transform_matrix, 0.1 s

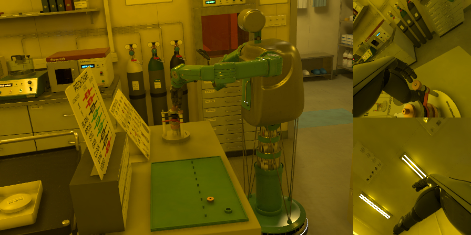R 377 -251 347, 93 0 36, -36 0 93, 96, tips 15 -12 123, 21 106 124, 4 106 125. L 521 86 172, 0 0 -100, -31 95 0, 32, tips 15 -23 124, 24 -70 125, 6 -70 125. Base. Camera 594 1918 702, -3 -95 -31, -100 6 -8
right matrix: -0.001 -0.364 0.931 0.377 1.000 0.000 0.001 -0.251 -0.001 0.931 0.364 0.347; gripper: 0.096; thumb: 0.015 -0.012 0.123; index: 0.021 0.106 0.124; middle: 0.004 0.106 0.125
left matrix: -0.950 -0.313 0.000 0.521 -0.313 0.950 0.001 0.086 -0.001 0.001 -1.000 0.172; gripper: 0.032; thumb: 0.015 -0.023 0.124; index: 0.024 -0.070 0.125; middle: 0.006 -0.070 0.125
base: 0.000 0.000 0.000

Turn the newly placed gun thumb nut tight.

left matrix: -0.879 -0.477 0.000 0.519 -0.477 0.879 0.001 0.086 -0.001 0.001 -1.000 0.169; gripper: 0.031; middle: 0.005 -0.069 0.125
